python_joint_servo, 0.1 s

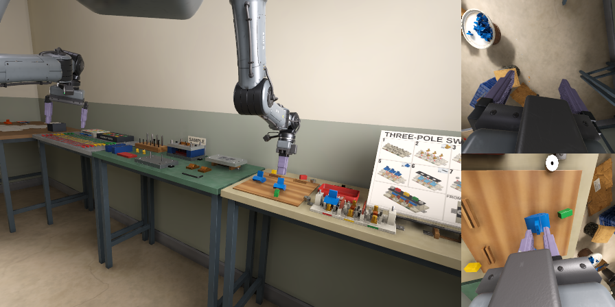R joints 5 5 28 75 16 -95 73, 356 -456 70, -19 9 -98, -87 44 22, 23. L joints -23 15 3 129 14 -100 12, 314 358 237, 10 20 -97, 38 -91 -15, 94. Torso joints 669. Base. Camera -573 -210 334, 98 -4 -21, -3 -100 5
right.servo_j([0.091, 0.086, 0.483, 1.314, 0.271, -1.655, 1.273])
right.gripper.move(0.023)
left.servo_j([-0.409, 0.258, 0.049, 2.248, 0.242, -1.753, 0.217])
left.gripper.move(0.094)
torso.move(0.669)
base.move(0.000, 0.000, 0.000)

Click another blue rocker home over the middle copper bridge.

right.servo_j([0.095, 0.082, 0.495, 1.304, 0.267, -1.643, 1.265])
right.gripper.move(0.022)
